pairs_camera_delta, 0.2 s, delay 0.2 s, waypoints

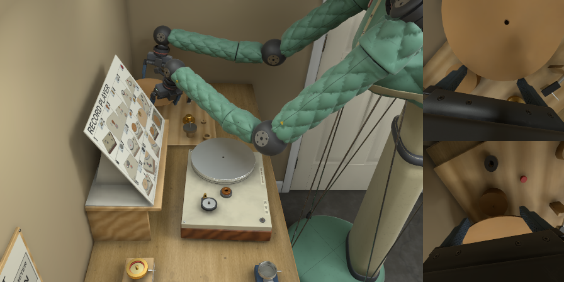R -260 -289 1760, -21 88 43, 98 19 8, 110. L -210 -158 1623, -32 58 75, 81 -24 53, 110. Base. Camera 1790, 4 -78 -62

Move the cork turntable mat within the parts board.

R: position x=-20 y=+24 z=-32 rotation rx=+2.4 ry=-12.5 rz=-11.5 grip=-1 | L: position x=+20 y=+7 z=-7 rotation rx=+3.9 ry=-11.7 rz=-10.0 | base forward=+0 left=+0 turn_left=+0.0
